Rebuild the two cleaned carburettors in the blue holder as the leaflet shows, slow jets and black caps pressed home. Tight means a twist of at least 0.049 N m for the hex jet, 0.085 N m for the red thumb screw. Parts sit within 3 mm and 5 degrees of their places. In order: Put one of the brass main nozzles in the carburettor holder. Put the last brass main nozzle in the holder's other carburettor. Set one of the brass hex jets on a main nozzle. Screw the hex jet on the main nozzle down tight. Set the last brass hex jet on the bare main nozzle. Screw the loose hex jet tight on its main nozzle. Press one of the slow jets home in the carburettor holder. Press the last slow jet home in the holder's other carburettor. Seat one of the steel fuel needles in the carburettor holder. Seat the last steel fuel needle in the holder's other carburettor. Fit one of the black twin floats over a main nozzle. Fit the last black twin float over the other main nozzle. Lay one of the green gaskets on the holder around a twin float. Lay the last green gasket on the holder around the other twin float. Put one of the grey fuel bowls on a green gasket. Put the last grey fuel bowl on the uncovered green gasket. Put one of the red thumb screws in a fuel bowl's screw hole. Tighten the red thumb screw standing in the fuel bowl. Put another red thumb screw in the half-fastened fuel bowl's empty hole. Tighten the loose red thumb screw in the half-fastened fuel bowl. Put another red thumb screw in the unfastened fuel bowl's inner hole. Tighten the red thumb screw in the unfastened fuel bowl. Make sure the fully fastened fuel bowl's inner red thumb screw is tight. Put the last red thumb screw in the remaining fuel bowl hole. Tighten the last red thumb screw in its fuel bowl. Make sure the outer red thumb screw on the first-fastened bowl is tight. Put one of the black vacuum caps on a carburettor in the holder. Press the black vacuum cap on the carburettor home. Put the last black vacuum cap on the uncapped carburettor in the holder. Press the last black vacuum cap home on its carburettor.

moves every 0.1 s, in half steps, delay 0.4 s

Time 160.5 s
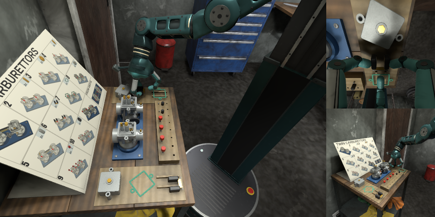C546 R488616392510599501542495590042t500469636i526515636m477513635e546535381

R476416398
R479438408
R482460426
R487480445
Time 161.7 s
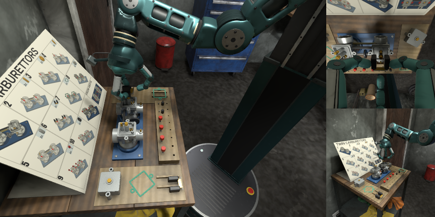C546 R481592359511599501542494590042t500468636i526515636m477513635e547540364

Ri498497499
Ri498497499
Ri498497498
Ri498497498
Ri498496499
R500502500i498496499
R499514502502498505500i498496499
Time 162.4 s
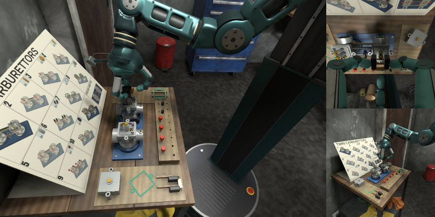C546 R481592359510599501542495590042t500468637i526515636m477513635e547540364

R501528503503496510500i498496499
R502540501i498496499
R500544500500498504500i498496499
R500536500i498496499
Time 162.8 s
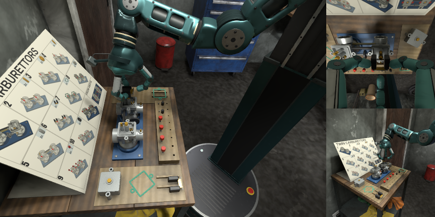C546 R481593360509600502542495591042t500468637i526515636m477513635e548541364

R500526500i498496499
Ri498496499
Ri498496498
Ri498496498
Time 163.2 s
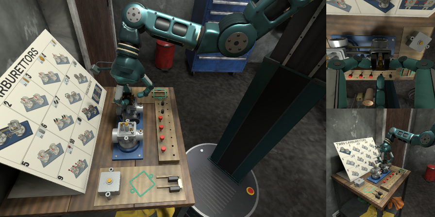C546 R481601360506600502540496591042t500469637i526515636m477513635e550542364

R500500500i498496498
Rt500502499i498496499
Ri498496499
Ri498496499
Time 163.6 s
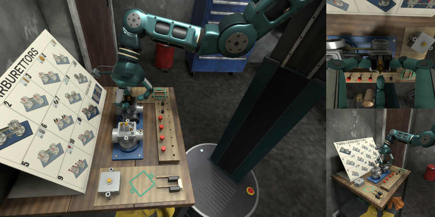C546 R481602360505600502540496591042t500469637i526515636m477513635e550542364

Rt500503499i498496499
Ri498496499
Ri498496499
Rt500502499i498497499
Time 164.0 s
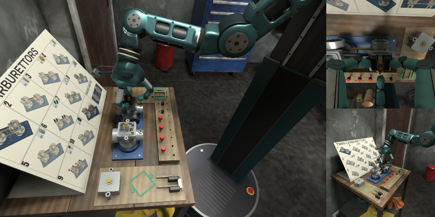C546 R481602360505600502540496591042t500468637i526515636m477513635e550542364

Rt500501500i499499500
Rt500499501i501500500
Ri501501500m499501500
Rt500498503i502501501m498501500
Rt500497504i502501502m497502500
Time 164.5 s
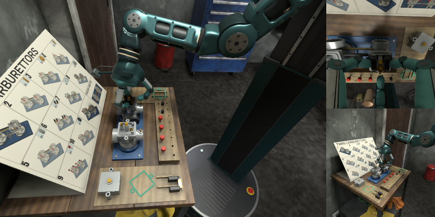C546 R481602360505600502541496591042t500468637i526515636m477513635e550542364

Rt500498503i502501502m497502500
Rt500497503i502501502
Rt500496503
Rt500496501
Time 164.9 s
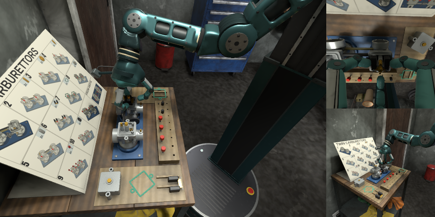C546 R481602360505600502540496591045t500467639i528516638m476514635e550542364

hold
Rt500498498
Rt500501499i501501501m497502505
Rt500502499
R500498500m497502504
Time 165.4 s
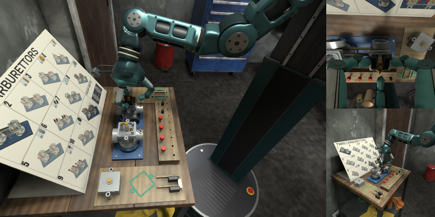C546 R481602360505600502541496591050t500464641i530517639m474515635e550542364

R500490500
R500482500
R500472500t500500501
R503468497
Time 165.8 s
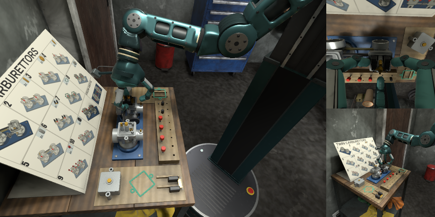C546 R481602360505600502541496591053t500465640i530518640m470517640e550542364

R514468482t500499501
R526476461
R542490437499500502500
R554504418
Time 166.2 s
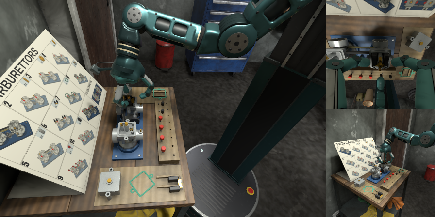C546 R481597360505600502541496591053t500466640i531518640m470517640e550542364

R567518397499500502500
R574526385497500501500
R580530381497500503500
R581532379497498503500
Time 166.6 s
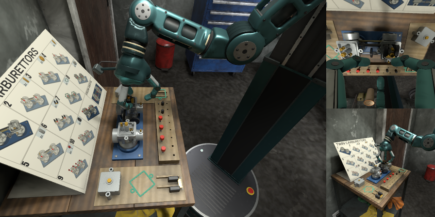C546 R488595348504600502541496591054t500465641i531518640m470517640e558547359

R581532379499498504500
R577532382
R566536399497500503500
R554540418
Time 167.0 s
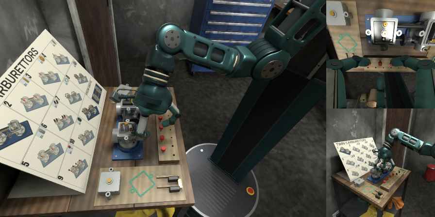C546 R504600325502600501540498592054t500465641i531518640m470517640e574553352

R538538442
R524530460
R513524479
R505518493
